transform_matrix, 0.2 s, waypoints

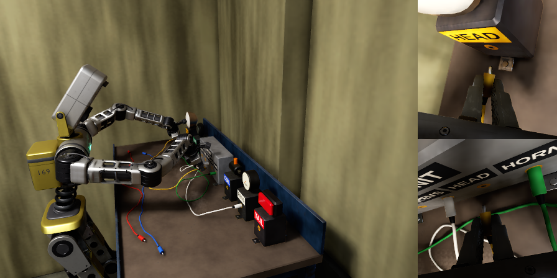R 612 -16 62, 43 30 -85, -1 -94 -34, 12. L 615 511 54, 42 58 -69, -1 -76 -65, 12. Base. Camera 254 -1379 699, 27 91 -33, 95 -30 -4
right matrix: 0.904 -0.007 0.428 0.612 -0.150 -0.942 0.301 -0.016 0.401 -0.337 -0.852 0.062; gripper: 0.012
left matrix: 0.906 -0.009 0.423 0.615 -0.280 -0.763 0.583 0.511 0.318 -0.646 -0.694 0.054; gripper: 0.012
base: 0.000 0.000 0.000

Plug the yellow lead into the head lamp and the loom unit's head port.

right matrix: 0.903 -0.017 0.430 0.629 -0.159 -0.942 0.297 -0.020 0.400 -0.336 -0.853 0.058; gripper: 0.000
left matrix: 0.906 -0.006 0.423 0.631 -0.277 -0.764 0.582 0.514 0.320 -0.645 -0.694 0.056; gripper: 0.000
